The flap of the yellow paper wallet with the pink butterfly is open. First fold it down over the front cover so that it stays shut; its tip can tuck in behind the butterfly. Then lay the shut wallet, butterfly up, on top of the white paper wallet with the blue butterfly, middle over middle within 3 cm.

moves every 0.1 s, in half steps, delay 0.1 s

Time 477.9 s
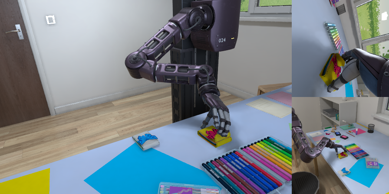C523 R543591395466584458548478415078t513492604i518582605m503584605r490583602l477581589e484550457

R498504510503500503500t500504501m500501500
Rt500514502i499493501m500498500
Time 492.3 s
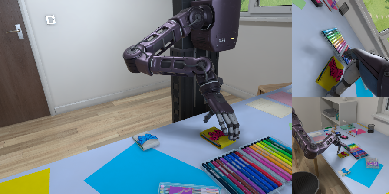C523 R547589391486598490548498412081t513478597i518600598m503601599r489601595l478593582e484542451

hold
Rl499503497
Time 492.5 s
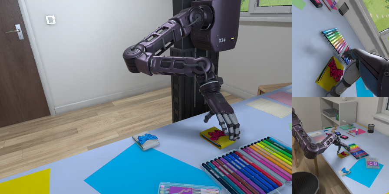C523 R547589391486598490548498412081t513478597i518600598m503601599r489601595l477596580e484542451

Rl499503497
hold
R501502502
R499516504500498500500
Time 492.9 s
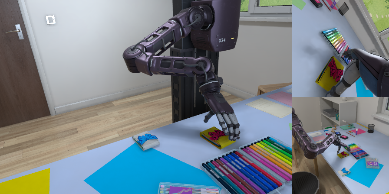C523 R547589391486598490548498412081t513478597i518600598m503601599r489601595l477596580e484542451

R499530506500494500500
R499532506
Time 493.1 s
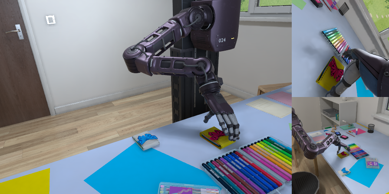C523 R547590391486598490548498412081t513478597i518600598m503601599r489601595l477596580e484543451

R501524504
R501514502
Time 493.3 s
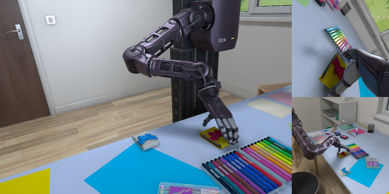C523 R546594392486598490550498414081t513478597i518600598m503601599r489601595l477596580e484543452

hold
hold
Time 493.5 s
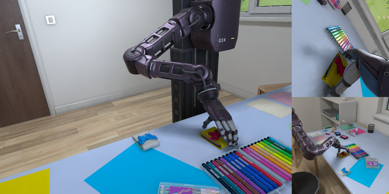C523 R546596392486598490550498414081t513478597i518600598m503601599r489601595l477596580e484544452

hold
Rt500508505i500488507m500488507r500489507l500489508
Rt500512506
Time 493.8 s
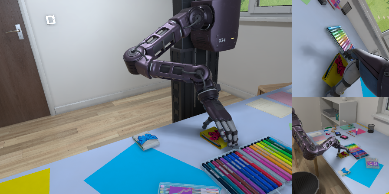C523 R546596392486598490550498414081t513478597i518600598m503601599r489601595l477596580e484544452

Ri500486506m500487504r500488505
Rt500508503m500494501r500489501l500496502
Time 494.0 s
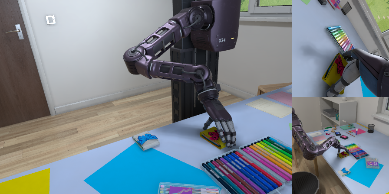C523 R546596392486598490550498414081t513486602i518591604m503590605r490592601l477586587e484544452

Rt500500501i500501499m500495500r500494500l500497502
Rt500503501i500497501m500499500r500495500l500497502
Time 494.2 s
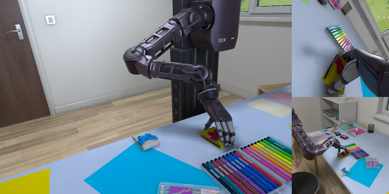C523 R546596392486598490550498414081t512488602i518587605m503587605r490585602l477584588e484544452

Rt500509503i500494502r500499500
Rt500510503
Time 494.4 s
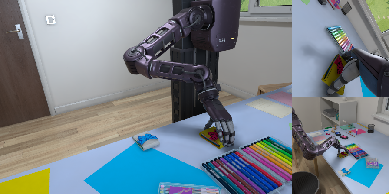C523 R546596392486598490550498414081t512487602i518587605m503586605r489584602l477582589e484544452

Rt500512503i500493501m500496500r500499501l500498501
Rt500510503r500498501
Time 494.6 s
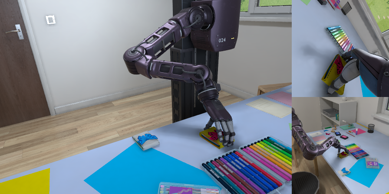C523 R546595392486598490550498414081t512488603i518586605m503587605r489585602l477581589e484544452

hold
Rm500497501r500499500
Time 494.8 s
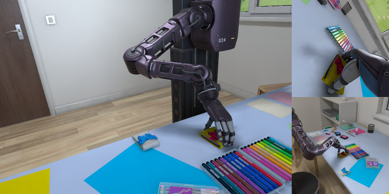C523 R546596392486598490550498414081t512488603i518585605m503586605r489584602l477580590e484544452

hold
R502498500
R502486500
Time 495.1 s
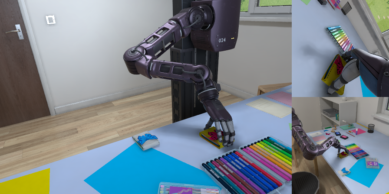C523 R546596392486598490550498414081t512488603i518585605m503586605r489585602l477579590e484544452

R498470501
R475450502
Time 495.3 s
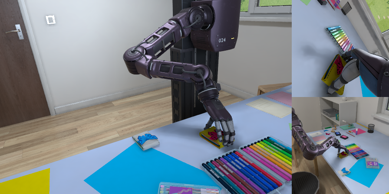C523 R546594392486598490550498414081t512488603i518586605m503586605r489585602l477579590e483542452

R450438504500502500500
R427442505
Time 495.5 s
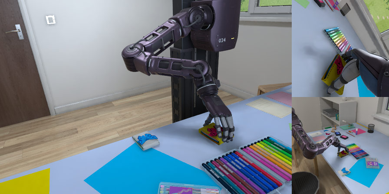C523 R545590392486598489550498414081t512488603i518586605m503586605r489584602l477579590e482539452

R421456506e488284491
R416470507
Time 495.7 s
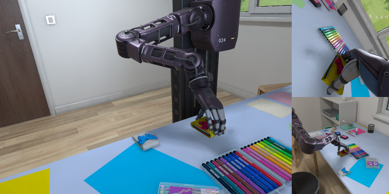C523 R535583393486598489550498413081t512488603i518586605m503586605r489584602l477579590e477511451

R404474506500502500500
R400480507
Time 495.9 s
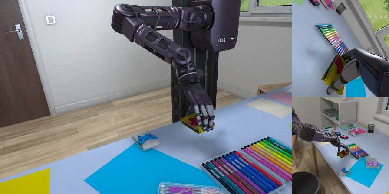C523 R527580393486598489550498413081t512488603i518586605m503586605r489584602l477579590e479496453

R397484508
R400490507502502500500
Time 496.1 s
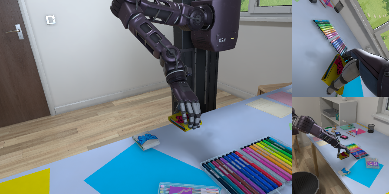C523 R519579394486598489549498413081t512488603i518586605m503586605r489584602l477579590e479492455

R404496508
R414504506500502502500
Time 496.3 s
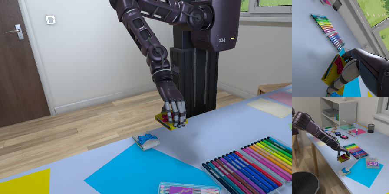C523 R509578395486599490549498413081t512488603i518586605m503586605r489584602l477579590e478487459

R427510505500502502500
R448512504
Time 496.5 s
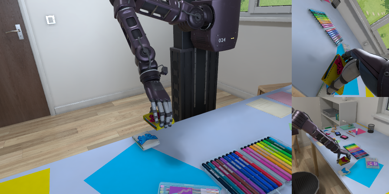C523 R497578396486598490548498412081t512488603i518586605m503586605r489584602l477579590e477486462

R466508504
R485504503
